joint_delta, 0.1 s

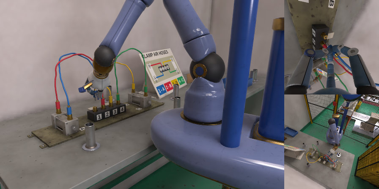R joints 9 26 37 129 -94 50 135, 525 43 148, 59 -38 -72, 60 -39 70, 4, tips 0 -6 141, 12 3 144, -11 2 144. Torso joints 591. Base. Camera -154 749 428, 51 -81 -29, -85 -53 -1

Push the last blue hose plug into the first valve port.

R502536480481456497515496t500503499i485496492m515496492 B500500500
